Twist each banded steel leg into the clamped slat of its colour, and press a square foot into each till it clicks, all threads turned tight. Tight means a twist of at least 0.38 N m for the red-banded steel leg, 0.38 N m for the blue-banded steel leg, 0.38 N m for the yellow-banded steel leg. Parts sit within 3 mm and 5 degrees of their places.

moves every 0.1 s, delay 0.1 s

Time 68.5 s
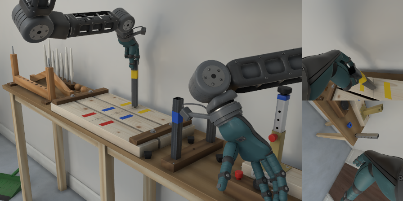C519 R547592387490564424589541523096t515488623i521606624m504606625r487607622e614528434 L482584606499600500463499407010t517467623i526433625m506449620r490459557e408528521

L503502504500547499500m500502499r500499499
L504502503500544499500
L504502502500542499500
L504502502499542499500t502458475m500501500r500499499
L505502501499543499500
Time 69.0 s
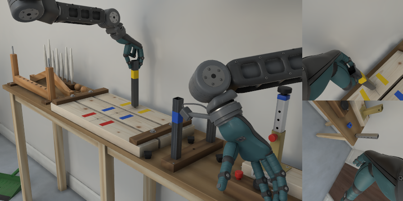C519 R547592387490564424589540523096t515488623i521606624m504606625r487607622e614528434 L483584607499600500408499461010t517466623i526433625m506448621r490458556e404516534

L505502500500544499500
L505502499500549500500
L506502498500556500500
L505501498499557500500
L504501497499551500500t502464480i494528489m500501500
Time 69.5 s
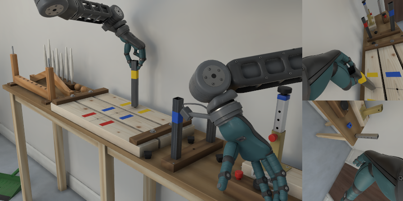C519 R547592387490564424589540523096t515488623i521606624m504606625r487607622e614528434 L485584608500600500412500548010t516466623i526433625m506448621r490457556e424513548

L502501497500520500500t500484494i497512497
L500501498500483500500t500501500i500499500m500499500e480504491
L498502498500457500500t500503500i501497500m500497500
L497502499500446500500t502504500i501495500m500495500
L496501499500445500500t502515500i500486499m500480502r500501504
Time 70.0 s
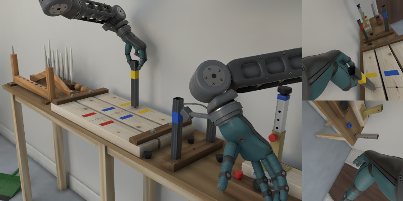C519 R547592387490564424589540523096t515488623i521606624m504606625r487607622e614528434 L485584607499600500402499518017t515469623i526430626m506445621r490457556e416515543

L497500498501449500500t501517501i498490500m501476503r500501505
L499500498501452499500t500515501i498496500m501479503r500501505e478517465
L500499498501454499500t499504501i498503500m500493502r500501505e496533457
L499501497500454499500t499498501m500501501r500501505e508537456
L498500498501453500500r500501504
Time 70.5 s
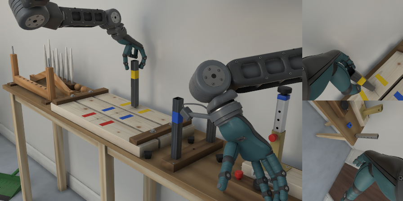C519 R547592387490564424589540523096t515488623i521606624m504606625r487607622e614528434 L484584606500600499424499435046t515484624i524423625m506422625r490459563e408526524

L497500498501452501500r500501503e523529466
L499499498501449501500t500499500
L501500496500445500500
L502499496500442501500t500497499i500501500m500501500
L502500496500441502500t500489498i499505500m500505499r500500498e558515496
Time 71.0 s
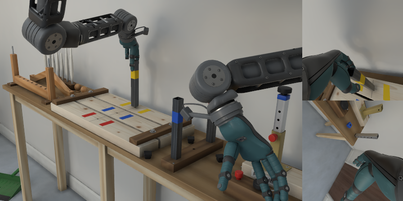C519 R547592387490564424589540523096t515488623i521606624m504606625r487607622e614528434 L483584605501600499511499401042t515482625i524424625m506424625r490460566e429541509

L503499497500443502500t500492500i500508500m500508500r500499500e541501518
L502499498500449502500t500490500i500512500m500512500r500500501e525492532
L500498499501461502500t500492501i500512500m500511500r500500501e520491527
L501499499500480501500t500498499i500503499m500501499
Lt502481493i499507497m499507496r500500498
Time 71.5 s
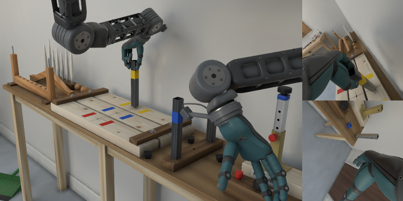C519 R547592387490564424589540523096t515488623i521606624m504606625r487607622e614528434 L483584604500600501578500437022t515471625i524434626m506434626r490460566e443540518

Lt505464482i497516493m499516491r500500497
Lt506458477i497522491m499521490r500500497
L500499501500500500500t506461478i496524490m500514493r500500497
L499499502500501500500t506460477i496531488m500508498r500500497
L499499503500514500500t506460477i495532487m500504501r500500497
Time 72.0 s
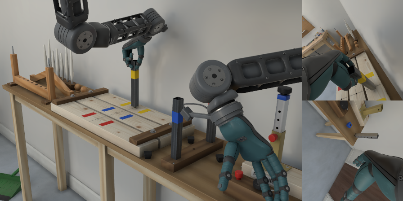C519 R547592387490564424589540523096t515488623i521606624m504606625r487607622e614528434 L484584603500600500578500438010t516465622i522432625m505448619r490460562e443540518

L497500503500530500500t506460476r500500497
L496500505500545500500t505459476i499533486m500503500r500499497e450494497
L498501507499555499500e440486501
L499501507499560499500e439478506
L500502506500561499500t503458475m500501500r500499498e445472512
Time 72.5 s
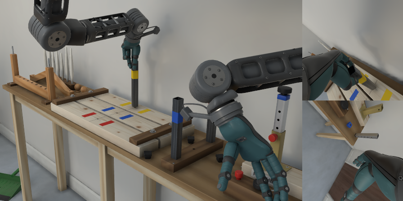C519 R547592387490564424589541523096t515488623i521606624m504606625r487607622e614528434 L482584604499600499509499400010t518466623i524433625m505450620r490459558e418535518

L502502506500556499500e455469518
L503502505500551498500
L503502504500547498500m501500500r500499499
L503501503500543499500
L504501503499541499500
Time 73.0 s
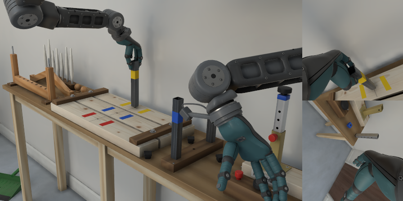C519 R547592387490564424589540523096t515488623i521606624m504606625r487607622e614528434 L483584606499600500427499432010t517466623i525433625m506449621r490457556e402519529

L505502502499541499500
L505501501500541499500
L505501500500542499500t502458475m500499500
L505501500499545500500
L506501499499552500500
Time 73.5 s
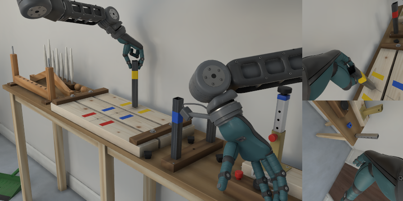C519 R547592387490564424589540523096t515488623i521606624m504606625r487607622e614528434 L484584608499600500400499500010t516465623i525432626m506448621r490457556e411515540

L506501498500557500500
L505501497500555499500
L504500496499540500500t501472486i496523492
L502500497499505500500t500493498i499506499
L499501498500471501500t500501500i500498500m500498500e469506486
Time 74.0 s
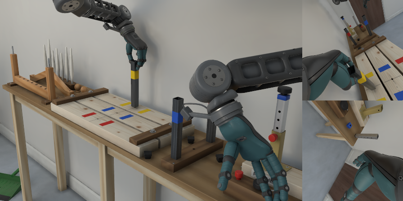C519 R547592387490564424589540523096t515488623i521606624m504606625r487607622e614528434 L486584608500600500421500562011t515466623i525432626m506448621r490457556e429512551

L497502498500451501500t501503500i500496500m500496500
L496502499500445500500t502507500i500493500m500491501r500500501
L496501498501448499500t502517501i499486500m500479503r500501505
L497500498501452499500t502518501i499487499m500476503r500503506
L499499498501455499500t501516500i499495499m500483502r500503507e480515469
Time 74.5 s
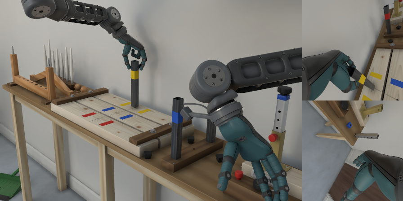C519 R547592387490564424589540523096t515488623i521606624m504606625r487607622e614528434 L484585607499600499403499476043t516481624i525419626m506428624r490459560e407515537

L499499498501456499500t500503500i499504499m500496501r500501505e495528462
L498501497500456499500t499497500i499507500r500500504e503529464
L498500499500455500500t499495501m500503501
L499500499501454501500
L500500497501451501500
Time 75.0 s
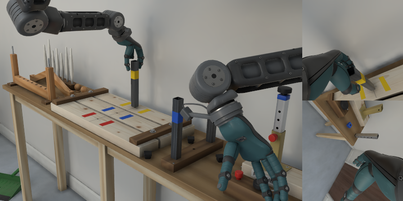C519 R547592387490564424589540523096t515488623i521606624m504606625r487607622e614528434 L483584606500600499452499412044t515483624i523424625m506424625r490460566e409529520

L500500496500446500500
L501499497500442501500t500499499m500502499
L502499497500440501500t501487498i500506499m500507498r500500499
L503500496500443501500t500493500i500508500m500509500r500500501e558511503
L503500496500449502500t500490501i500511501m500511501e540498520
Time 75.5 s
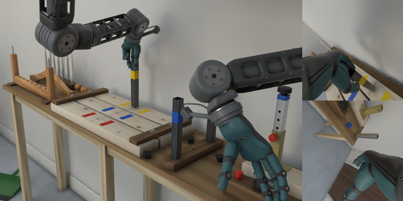C519 R547592387490564424589540523096t515488623i521606624m504606625r487607622e614528434 L483585604502600500551499414030t516474623i523428625m506430624r490460565e436541513

L502499498500461502500t499492501i500510501m500510501r500500501e527493523
L501499499500480502500t500494500i500507500m500501499
L501501498499494501500t502485494i499506497m500508495r500500498
L501501498t505467484i498514493m499516491r500500497
Lt506460477i497521490m499522489
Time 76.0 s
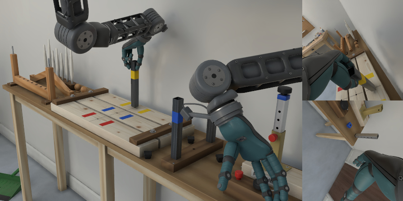C519 R547592387490564424589540523096t515488623i521606624m504606625r487607622e614528434 L484585604500600500578500438016t516467623i524433625m506438623r490460565e444540518

Lt504467483i497521492m500512495r500500497
L499499501500501500500t505463479i495529488m500508498r500500497
L498499503500514500500t505462477i495531487m500504500
L497500504500530500500t505460476i495533486m500506499r500500497
L496500504500545499500m501504499e449495496
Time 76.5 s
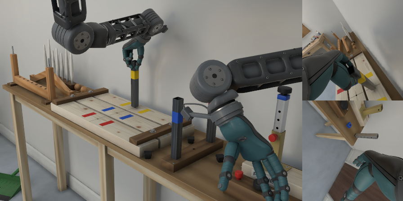C519 R547592387490564424589540523096t515488623i521606624m504606625r487607622e614528434 L484585603500600500564500423009t518465622i521431625m505450620r490460561e437540517

L496500506500554499500t503459476i499534486m501503500r500499497e439487500
L498501507500559499500e439479506
L500501507500561499500t502458474m500501500r500499498e445472513
L501501506500557499500e456469519
L502502506500551499500t501457474r500499498e469468523
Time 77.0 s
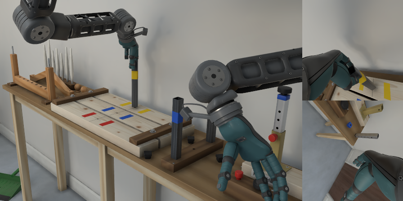C519 R547592387490564424589541523096t515488623i521606624m504606625r487607622e614528434 L482584605500600499468499405010t519466623i522432625m505450620r490459557e408528521

L503502505500547499500
L504501504500543499500t500458474m501500501r500499499
L504501504500540499500
L504501503500540500500
L505501502500541500500
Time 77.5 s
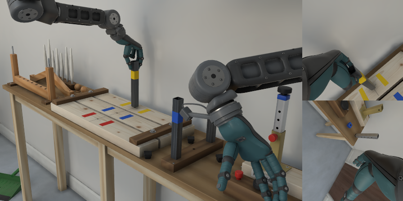C519 R547592387490564424589540523096t515488623i521606624m504606625r487607622e614528434 L483584607499600499411499455010t519465623i522432625m506449621r490458556e404516533

L506501501500542499500t499458475r500499500
L506501500500545499500
L506502499500552500500t498458475m500500501
L507501498500557500500
L506501497500555500500
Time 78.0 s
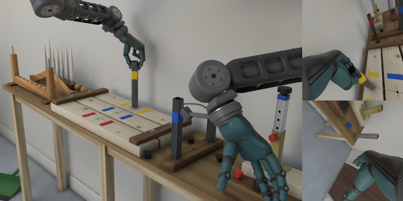C519 R547592387490564424589540523096t515488623i521606624m504606625r487607622e614528434 L485585608499600500408499539010t518465623i522432625m505449622r490457556e421514546

L505500497499540500500t498471486i499523492
L503501497499505500500t499493498i500506499
L500501498500471500500t501501500i500498500m500498500e468507486
L498502498501451500500t501503500i499496500m500496500
L497502499500445500500t501507500i499493500m500490501r500501501
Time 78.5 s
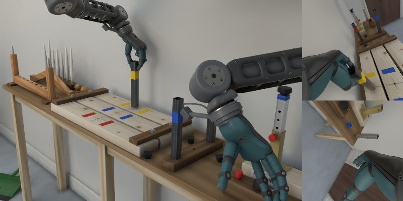C519 R547592387490564424589540523096t515488623i521606624m504606625r487607622e614528434 L485585608499600500405499531015t517468623i522430626m505447622r490457556e419514545

L497501498500448499500t500516501i500485500m500477502r500502505
L497500498501452499500t499516500i501485499m501474501r500503507
L499499498501455499500t498511500i501494499m501484501r500502507e479515469
L499499498501456499500t498502500i501505500m501496501r500501505e495529462
L499501498500456500500i501509500r500500503e504530464
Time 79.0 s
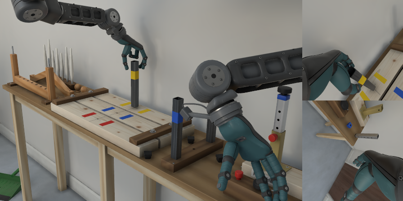C519 R547592387490564424589540523096t515488623i521606624m504606625r487607622e614528434 L484585607500600499416499446050t516485624i523417625m506422624r490460564e405521529

L498500498500456500500m500503501r500500502
L498499499501454500500
L500500497501451501500t500499500m500501500
L501501496500446501500
L501500496500442501500t500499500m500501500
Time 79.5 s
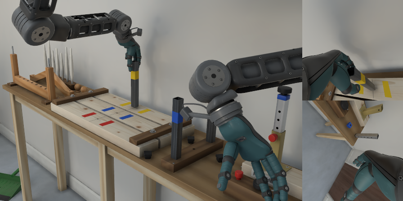C519 R547592387490564424589540523096t515488623i521606624m504606625r487607622e614528434 L483585605501600499489499401043t515483624i524424625m506425625r490460566e418536514

L501499497500440501500t501486498i499507499m500507498r500500499
L503500496500442501500t500493500i500508500m500508500r500500501e559510503
L504500496500449502500t500490501i500511501m500511501e541498520
L502499498500461502500t499493501i500509501m500510501r500500501e527493523
L500499499500480501500t500491501i500497500m500505500
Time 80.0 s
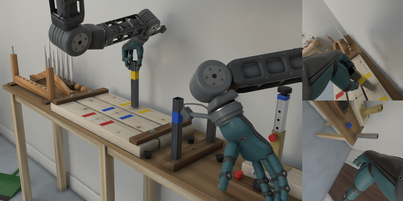C519 R547592387490564424589540523096t515488623i521606624m504606625r487607622e614528434 L483585604501600501575500434023t515472625i524433626m506434626r490460566e442540517

L501500498499494500500t501491497i499505498m500505497r500500499
L501501498t504473488i498514494m499514492r500500497
Lt505463480i497522492m499522488
L500500500500507500500t503470486i498517494m499518491r500500497
L500500501500522500500t503468484i497518494m499519491r500500497
